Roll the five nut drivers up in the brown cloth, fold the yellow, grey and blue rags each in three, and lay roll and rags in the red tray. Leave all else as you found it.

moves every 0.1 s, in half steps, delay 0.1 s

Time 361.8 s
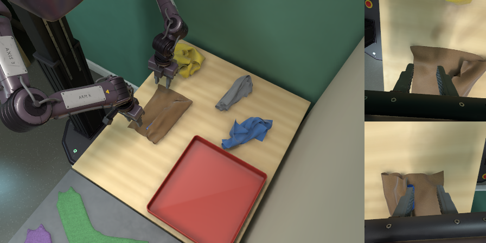C561 R461774402514599503416510553040e411664349 L486776447495599491589500454040e472692528

R496512504502500504497 L498508504502504500497
R494520504502500508500 L498514506502504498500
R494524504502500510500 L498520506504504498500
R496528504502500510500e524512520 L498524506504506498496
R496532502502500510500 L498526502502506498500
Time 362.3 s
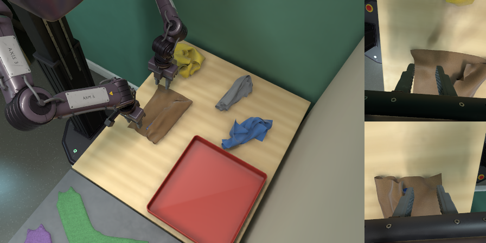C561 R460779403509599505416505553040e414666352 L486779448495600493587501451037e473692527

R498530502502500506500 L498528502
R496528502 L498526502
R496520500 L498522502
R498514500 L498514500
R500506500500500500500 L498506500
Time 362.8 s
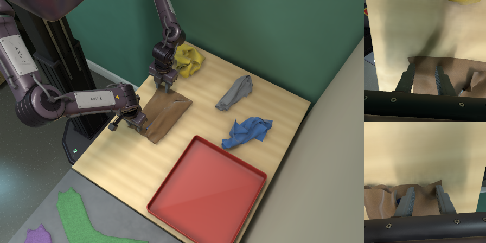C561 R460787403504600506415500553037e416669356 L486786449495600494586501449035e473692525

hold
R498498500500500500497
R498500500500500500508
hold
hold
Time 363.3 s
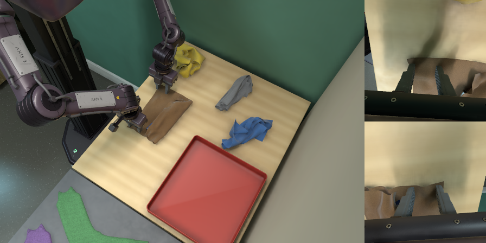C561 R460788403504600506415500553034e417670357 L486787449496600494586501449035e473692525

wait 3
L498500500
R498500502 L498502500
R498502502 L498504500
L498504500
R498502500
